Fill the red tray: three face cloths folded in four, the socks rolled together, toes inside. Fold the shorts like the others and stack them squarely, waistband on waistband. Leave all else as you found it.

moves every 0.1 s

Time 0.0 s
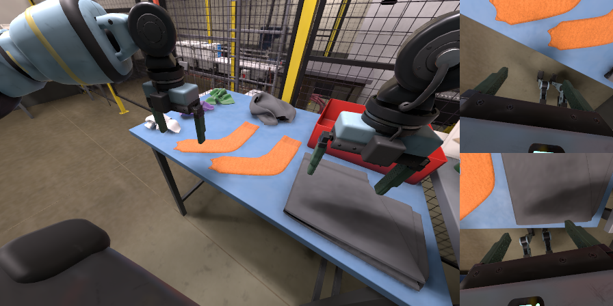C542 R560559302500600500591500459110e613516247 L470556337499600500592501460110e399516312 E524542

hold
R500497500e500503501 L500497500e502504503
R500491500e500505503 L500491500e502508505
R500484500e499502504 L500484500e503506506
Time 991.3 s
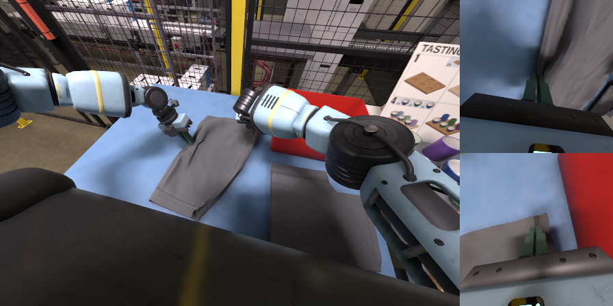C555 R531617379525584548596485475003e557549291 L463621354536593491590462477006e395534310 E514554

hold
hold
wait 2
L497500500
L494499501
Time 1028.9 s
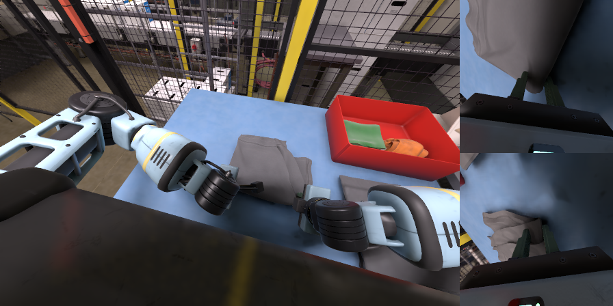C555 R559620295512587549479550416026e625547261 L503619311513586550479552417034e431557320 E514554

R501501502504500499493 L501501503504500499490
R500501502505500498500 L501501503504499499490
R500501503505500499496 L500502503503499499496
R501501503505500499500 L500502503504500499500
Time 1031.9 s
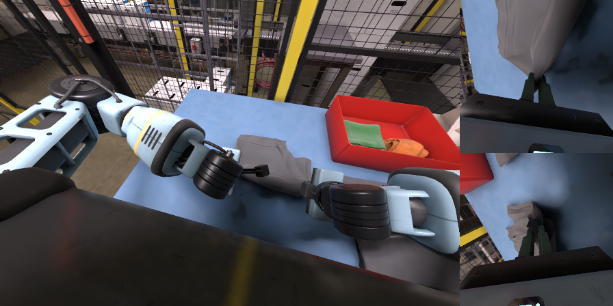C555 R561604301513584553480554419010e627539260 L505604317513584553480554419010e430548322 E514554

R501490503e499487500 L501489503
Re500497500
R500500500
hold
hold
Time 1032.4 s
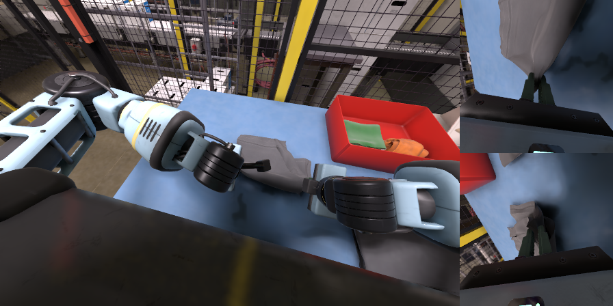C555 R561603302513585552479553418010e627536259 L505603317513585552479553418010e429546322 E514554

R501491503498500500500 L501491503498500500500
R502482507497500501500 L502482507497500501500
R502479509497500501500 L502479509497500501500e496482501
R502480509496500501500 L502480509497500501500
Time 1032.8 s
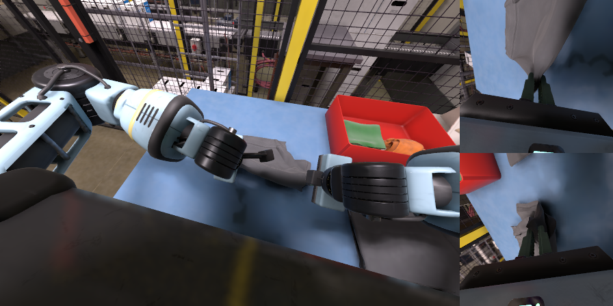C555 R561597304512587549479550416010e627532258 L506597320512586549479550416010e428542322 E514554

R502480509496500501500 L502480509496500501500
R502480508497500501500 L502479509496500501500
R502479508497500501500 L503479508497500500500
R503479509497501501500 L503480508497500500500
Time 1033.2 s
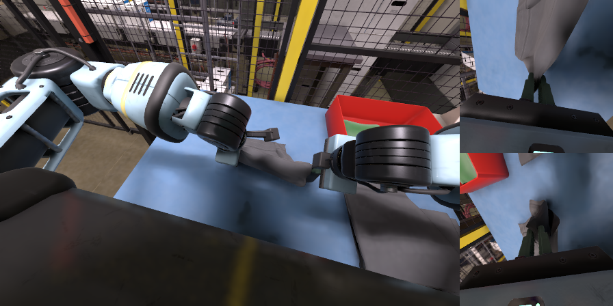C555 R562588308511589544478545413010e628526257 L507588324511589544478545413010e427536322 E514554

R502480509496500501500 L502480509496500501500
R502480509496500500500e497486499 L502479510497500501500e499494500
R503479511498500500500e497486501 L503479511498500501500e499487500
R503479513499500500500e497489500 L503479512
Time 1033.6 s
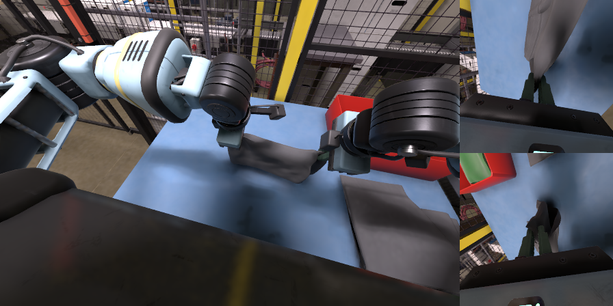C555 R563578312510591539478541411010e627521256 L508579328510591539478540411010e427531322 E514555

R503478513 L504478513499500500500
R503480513499500500500 L503479513
R503478514499500501500 L503478514499500500500
R504479514 L504478514
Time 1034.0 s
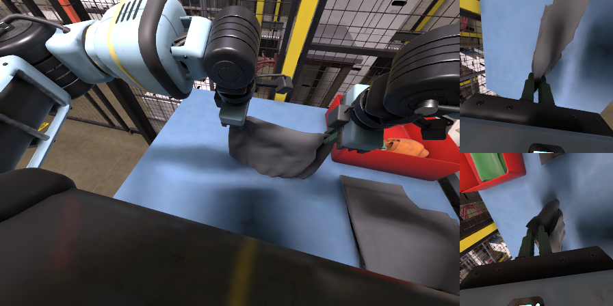C555 R565569318509592538477539411010e625517257 L509569334510592538477539411010e428526321 E514554

R504479513499500500500 L504479514
R503479513 L504479514500500500500
R503482514 L503481513
R504484514 L503485513
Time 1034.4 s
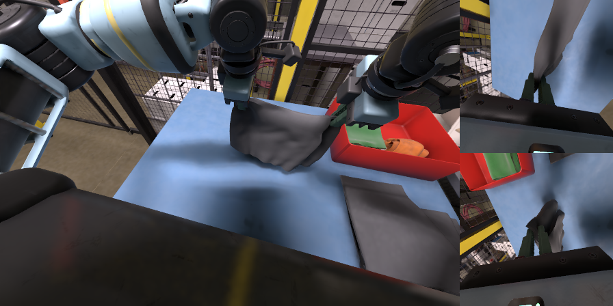C555 R566560324509593537477538410010e623514258 L511560340509593537477538410010e430523321 E514554

R504485514500500500500 L504486514500500500500
R503486513e494491503 L504485514e505490499
R503486513 L503485513
R504485514 L503485513
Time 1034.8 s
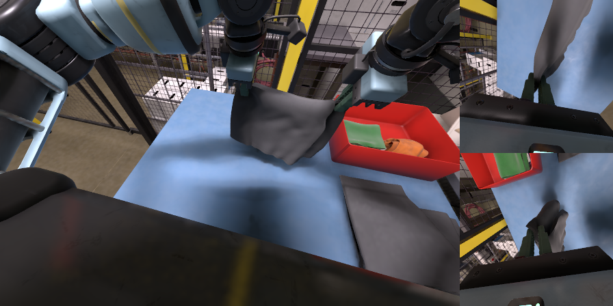C555 R568554330509593536477538410010e621511260 L512554346509593536477538410010e432520321 E514554

R504486514 L503486513
R503487512 L504486513
R502492507 L502492508
hold
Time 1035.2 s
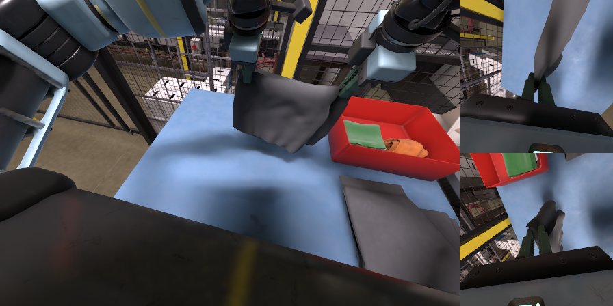C555 R569549335509593536477537410010e618509262 L513549351509593536477537410010e435517320 E514554

R500499500
hold
hold
hold
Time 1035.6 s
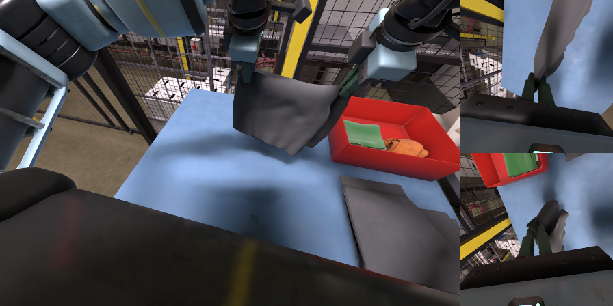C555 R569549335509593537477538410010e618509262 L513549351509593537477538410010e435518320 E514554

hold
hold
hold
hold
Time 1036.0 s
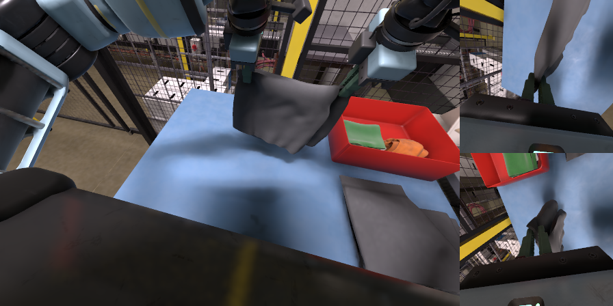C555 R569549335509593537477538410010e618509262 L513549351509593537477538410010e435518320 E514554

hold
hold
L500499500
hold
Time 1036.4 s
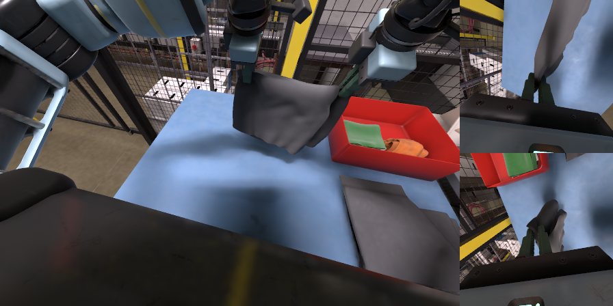C555 R569549335509593537477538410010e618509262 L513549351509593537477538410010e435518320 E514554

hold
hold
hold
hold
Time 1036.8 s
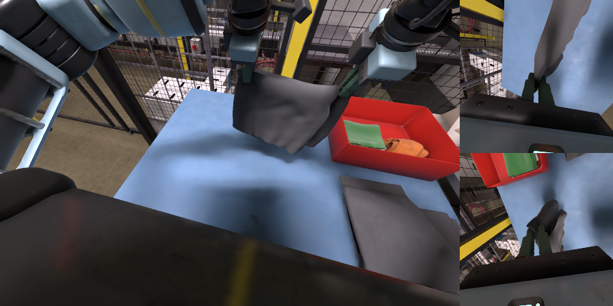C555 R569549335509593537477538410010e618509262 L513549351509593537477538410010e435517320 E514554

hold
hold
hold
hold
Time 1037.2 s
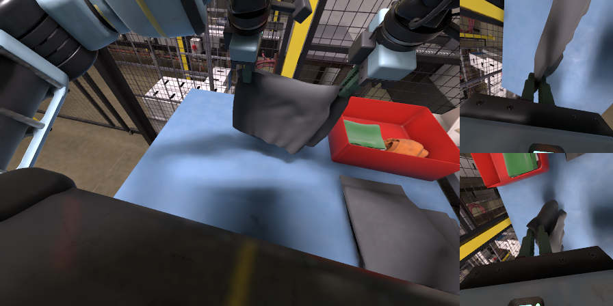C555 R569549335509593537477538410010e618509262 L513549351509593537477538410010e435517320 E514554

hold
hold
R494501486498500501500 L494502486498500500500
R489503472496500501500 L489503471496500501500
R487504466496500501500 L486503466496500501500
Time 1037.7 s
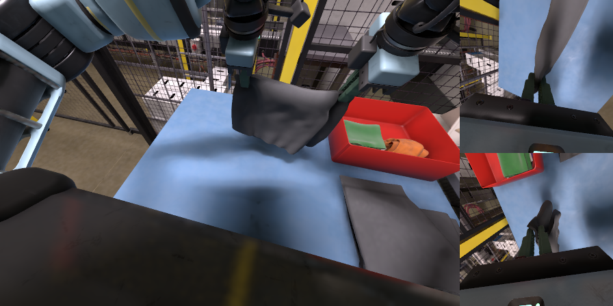C555 R567550329508594534477535409010e619509260 L511550345509594534477535409010e432518320 E514554

R487504465495500501500 L486503466495500501500e489497498
R487505466495500501500 L487505467495500502500
R488504467495500501500 L487504467495500502500
R488504467495500501500e502495494 L487504467495500501500
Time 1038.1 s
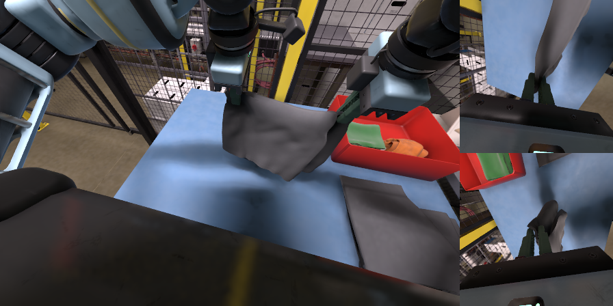C555 R561552315507596528477529407010e622509258 L506552330507596528476529407010e427518320 E514554

R487504467495500501500 L487503467495500501500
R488505470495500501500 L488504470495500501500
R491505473495500502500 L490505473495500501500
R492506474495500502500 L491507474495500502500
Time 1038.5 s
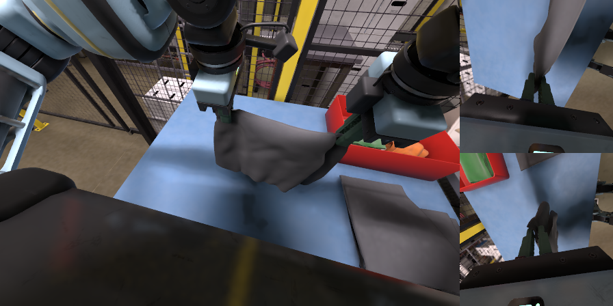C555 R556554301505598521476522405010e622507256 L500554317506598521476522405010e424519319 E514554

R492506474495500501500 L491506475495500502500e497499499
R491506474495500501500 L491506475495500501500e496497498
R491506474495500501500 L491506474495500501500e496499499
R492506475495500501500 L491506474495500501500e497502500
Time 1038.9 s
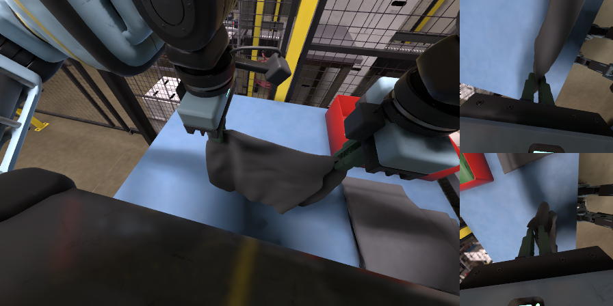C555 R552557290504599514476515404010e623507255 L497557305504599514476515404009e423518319 E514554

R492506475495500501500 L491505475496500501500
R491507474495500501500 L491506475495500501500
R491507476496500501500e499497500 L491506476495500501500
R494507484497500501500e499498500 L494507483496500501500
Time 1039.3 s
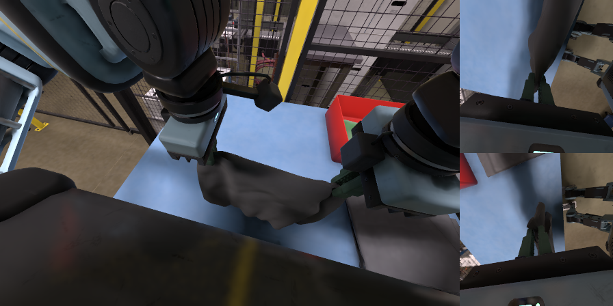C555 R548560279502600508476508403010e622507256 L493560295502600508476508403009e422519319 E514554

R498507491497500501500 L498508491497500501500
R499509495497500501500 L500508495498500501500
R500509498498500501500 L500508498498500501500
R501508505498500500500 L501508505498500500500
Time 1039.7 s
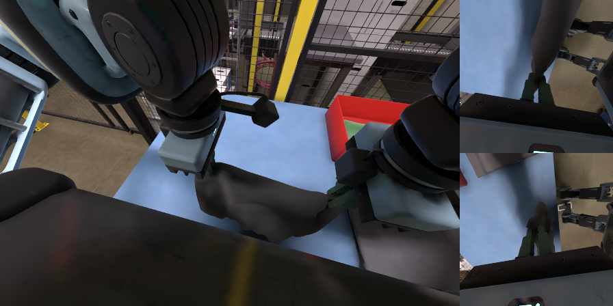C555 R548563276501600504476504403010e622508256 L492563292501600504475504403009e422521320 E514554

R503507512498500500500 L503507513498500500500
R504506516498500501500 L504507516498500500500
R504506517498500501500 L504506516
R504506516 L504506516499500500500
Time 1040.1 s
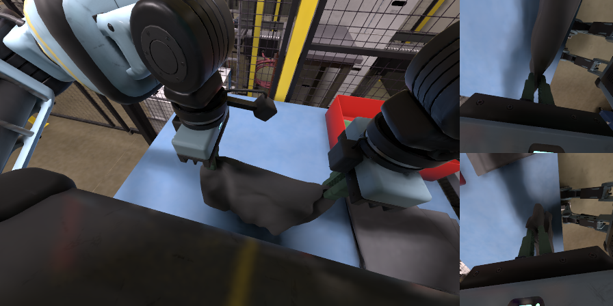C555 R549566282500600501475500403010e623512258 L493566298501600501476501403009e421525320 E514554

R504507516499500500500 L504506516498500501500
R504507516499500500500 L504506516
R504506516498500501500e499504503 L504506516499500500500
R504506516e497501503 L504507516498500500500
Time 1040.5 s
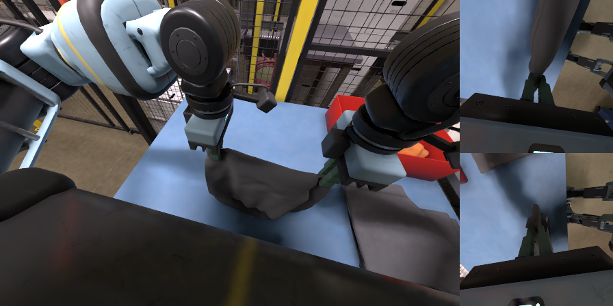C555 R551570289499600498475498403010e622515260 L495569305499600499475498403009e421528321 E514554

R504507516499500500500e499505504 L505507516498500500500
R504510517498500500500e498508506 L505510517498500500500
R504513518497500501500 L505513518498500500500
R504515518498500501500 L505515519498500501500
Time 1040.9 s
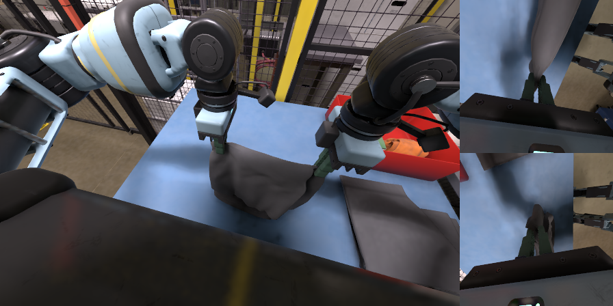C555 R553574297499600494476494403010e621518262 L497574312499600495475495403009e422532321 E514554

R505515519498500501500 L505514519498500501500
R505515519498500501500 L505515518498500500500
R505515518498500500500 L505515518498500500500e505506501
R504515518498500500500 L504515518498500500500e506505501
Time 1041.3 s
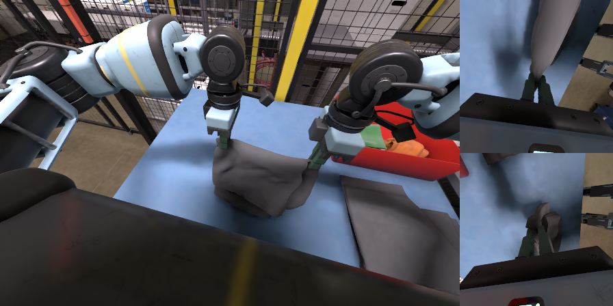C555 R555581305498600491476491403010e619522266 L499581321498600491475491404009e425536322 E514554

R504515519497500501500 L504515519498500500500e506507501
R505515519497500501500 L505515519497500501500e508508501
R505514517 L505513517e509507501
R503508510500500500500 L503509510499500500500e503504500
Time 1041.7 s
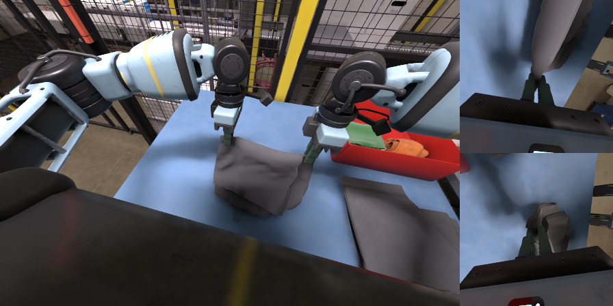C555 R557588313497599487476487404010e616527269 L501588329496599487475487404009e428539322 E514554

L501503503
R499499500500500500500
hold
hold
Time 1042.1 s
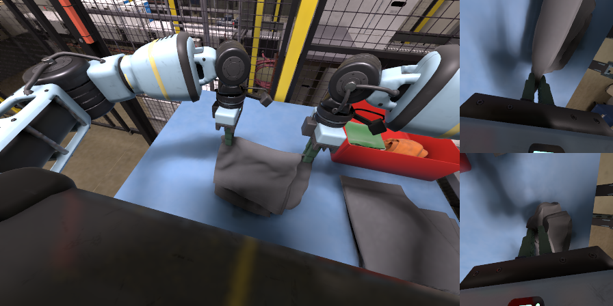C555 R557589314497599487476486404010e616527270 L502589330497599487475486404009e428540322 E514554

hold
hold
hold
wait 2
R502506507499500501500 L502506507499500500500
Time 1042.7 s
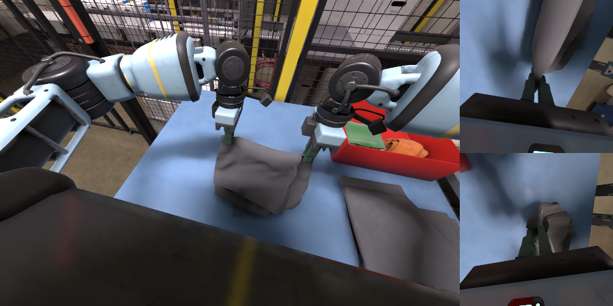C555 R557589315497599487476486404010e616527270 L502589330497599487475486404009e428540322 E514554

R503512513498500501500 L503512513497500501500
R504515515497500501500 L504515515497500501500
R504515515497500500500 L504514515498500500500
R504514515498500500500 L504514515498500500500
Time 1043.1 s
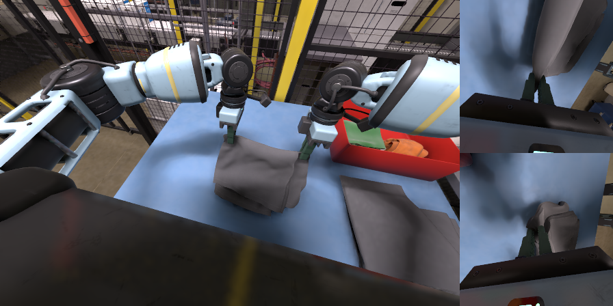C555 R559595321496598482476481405010e613531273 L503595337496598483475482405009e432543323 E514554

R504514515498500501500 L504514515497500500500
R504514515498500501500 L504514514497500501500
R504515515498500501500 L504514515498500501500
R503514515498500500500 L504515515498500500500
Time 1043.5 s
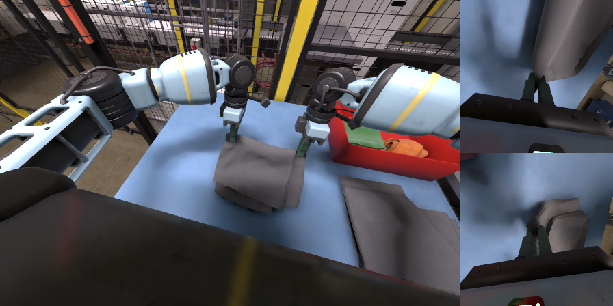C555 R561602328494597478476478405010e609536277 L505602343494597478476478406009e438546323 E514554

R503514514498500500500 L504515514498500500500
R503513513498500501500 L503513513498500501500
R503512511498500501500 L503511511498500501500
R502511510498500500500 L503511510498500500500
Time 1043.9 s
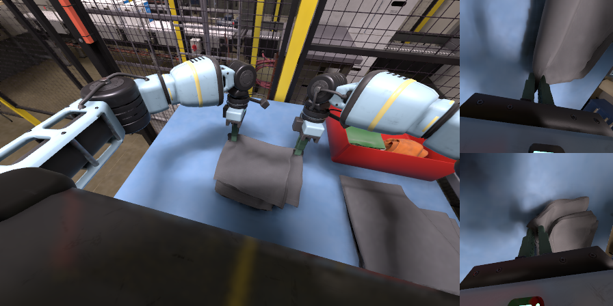C555 R562607333493597475477474406010e603540280 L506607349493596474476474407008e444549322 E514554

R502510510498500500500 L503511510498500500500
R503511510498500501500 L502511510
R503511510498500501500 L503511510499500501500
R502511510 L503511510498500501500
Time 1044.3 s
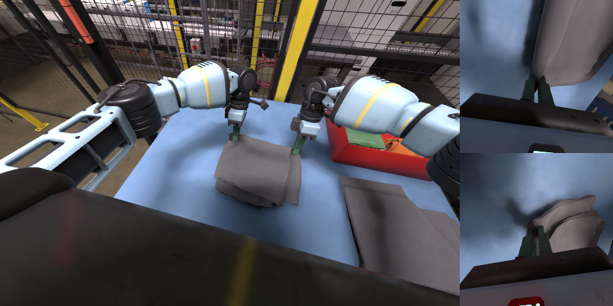C555 R563612337492595471477470407010e597544283 L508612353492596472476471407008e451551321 E514554

R502511510499500500500 L503511509498499500500
R502510508498500500500 L502511508499499500500
R501510506 L502509507499500500500
R501510506499500500500 L502508506
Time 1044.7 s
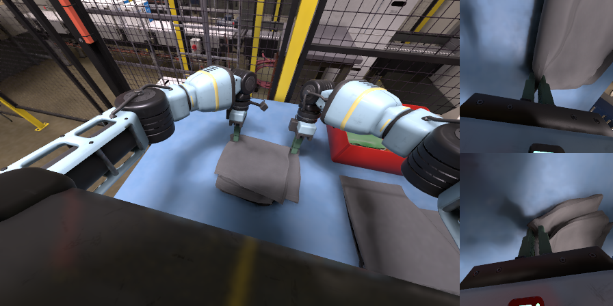C555 R564617341492595469477468408010e591547286 L508617356492595469477468408009e458553319 E514554

R502508506 L501508505
R501505503 L500506503500500500500
R500502501
hold
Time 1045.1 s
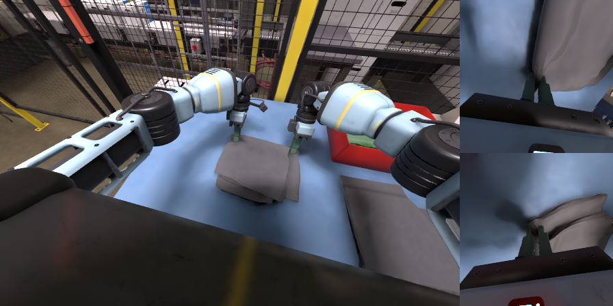C555 R564618342492595469477468408010e588549287 L508618357493595469477468408009e462554318 E514554

hold
R500500500500500500510 L500501501500500501507
R501500500500500500504
L501501500500500500500
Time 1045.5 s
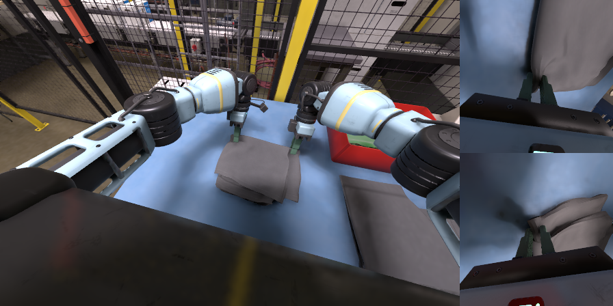C555 R564619342492595469477468408014e588549286 L509619357492595469477467408016e463554318 E514554

L500500500500500499497
hold
L500500501500500500500
R500501501500500500514 L500501501500500500517
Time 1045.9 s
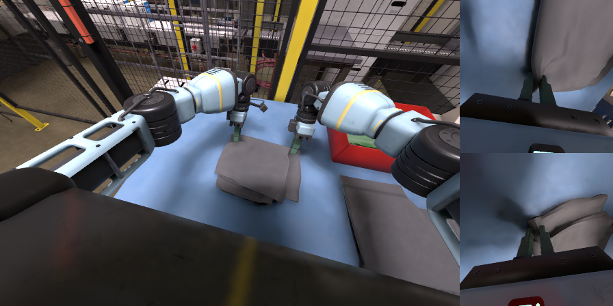C555 R565618342492595469477468408014e588549286 L509619358492595468477467408014e463554318 E514554

hold
hold
hold
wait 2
R501495501502498501500 L501495502
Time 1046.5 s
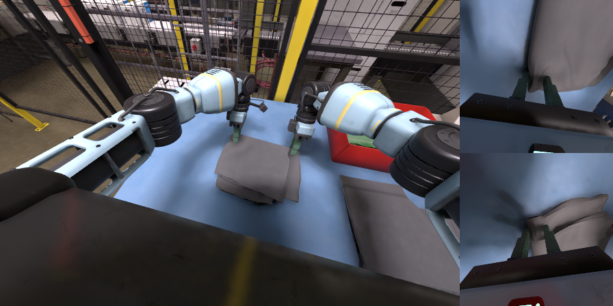C555 R564619342492595469477468408028e588549287 L509619358492595469477468408031e463554318 E514554

R503487503505494503500 L501485505
R504481504507490504503 L501478507500500500504
R504480505507489504500 L501476507
R502485504505492503500 L501482506
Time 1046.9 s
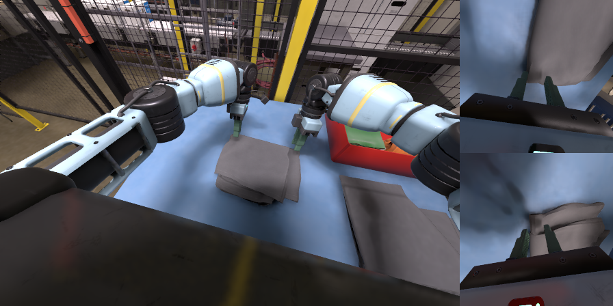C555 R566612344491597476491476403031e594545285 L509611360493595468477468408035e466550318 E514554

R501493502
R500499500501499501500
R500500500
L500500500
